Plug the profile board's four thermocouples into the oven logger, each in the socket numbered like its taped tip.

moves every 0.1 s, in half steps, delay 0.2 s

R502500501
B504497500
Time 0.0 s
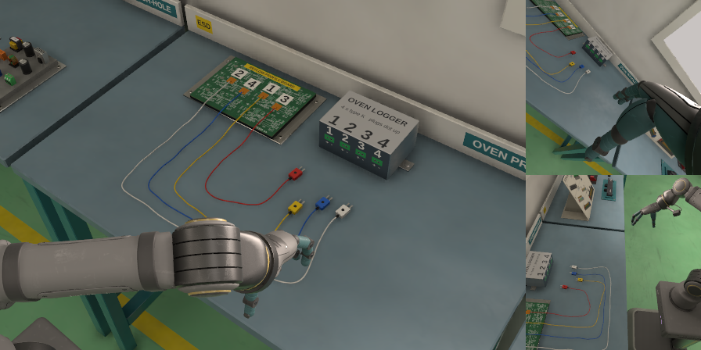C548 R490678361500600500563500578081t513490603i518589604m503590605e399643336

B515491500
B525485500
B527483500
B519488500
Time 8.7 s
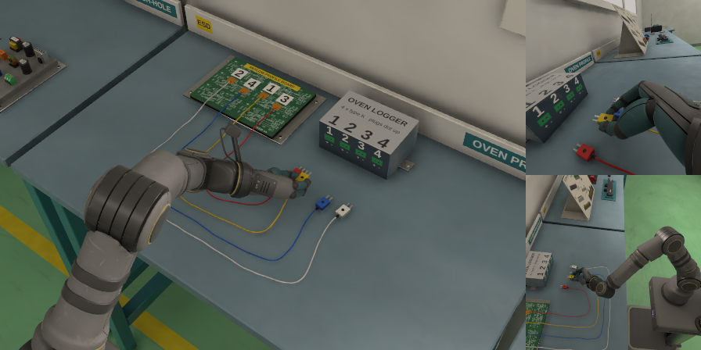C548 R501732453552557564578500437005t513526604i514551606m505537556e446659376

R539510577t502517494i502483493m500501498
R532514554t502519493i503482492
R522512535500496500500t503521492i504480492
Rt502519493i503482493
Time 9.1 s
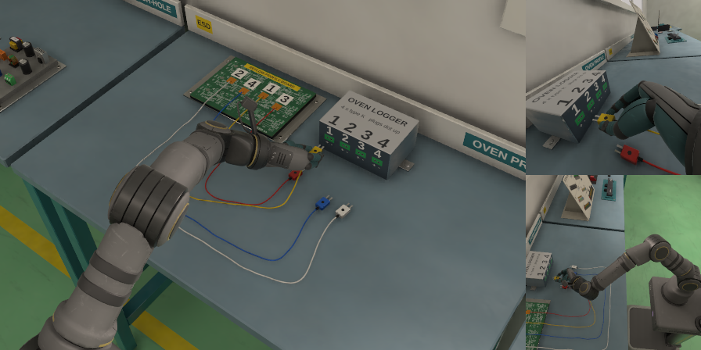C548 R508732468550558564579500439005t513526604i513550605m505537553e450668385

Rt501512496i502488496
Rt501509497i502490497
hold
Rt501510497
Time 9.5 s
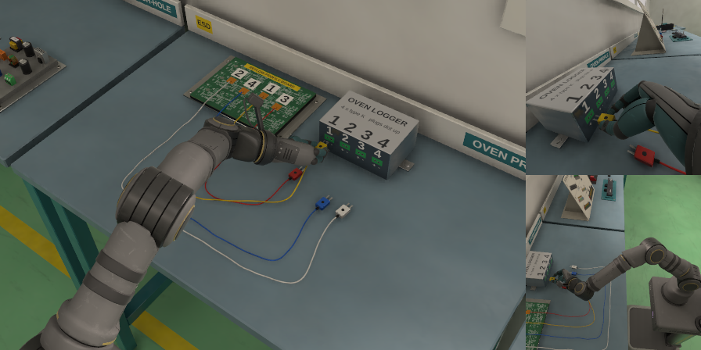C548 R510733471549558565580500440005t514527604i513551606m505538553e451672387

hold
R504498502503500499500
R505496504
R508496508503500497500
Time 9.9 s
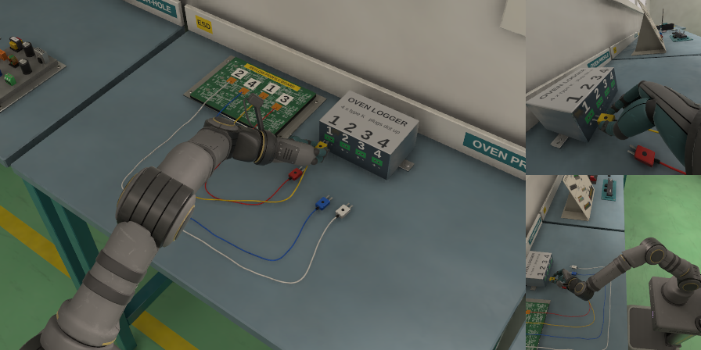C548 R510733471549558565580500440005t514526604i513551606m505538553e451672387

R508498508
R509500510
R509500510
R509500510
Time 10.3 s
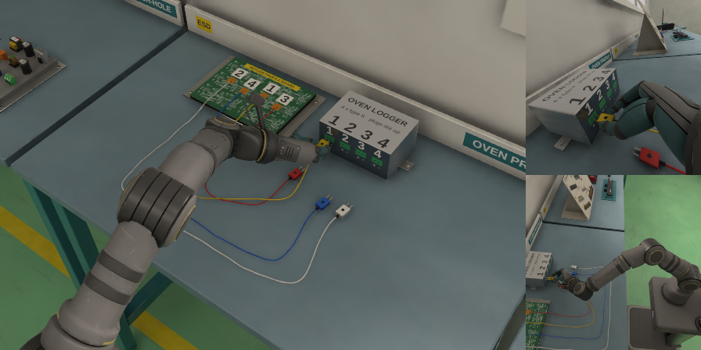C548 R511733472550556566580500440005t514526604i513551606m505538553e451673388

R509500510
R508500512t501511497i501488496
Rt502513496i502486495
R505502509t503515495i503484494
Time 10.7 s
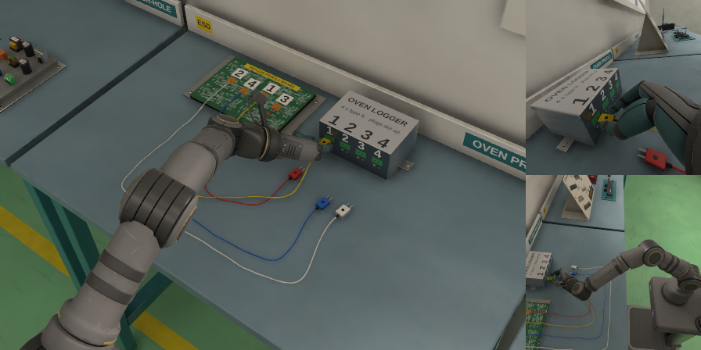C548 R512733474550556566580499440005t513526604i513551606m505538553e451674389

Rt503517494i503482493
Rt503519493i503481492
Rt503521492i504479491
hold
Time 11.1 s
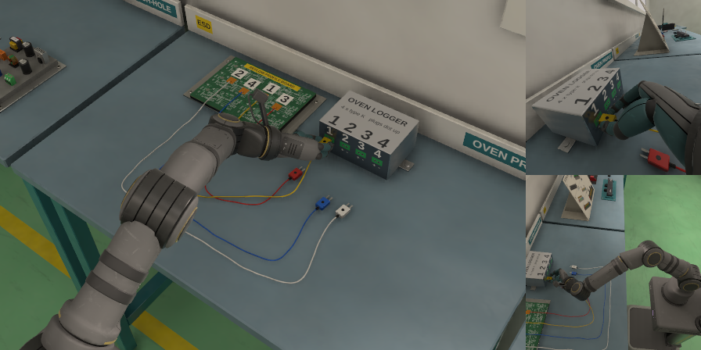C548 R512733475550556566580499440005t513527604i513551606m505538553e451675390

hold
R503500503t502511497i502489496
R504500502t501500500i499500500
R502500501t500499500i500501500
R503502499t500498500i500501500
R500500496t500498500i500501500
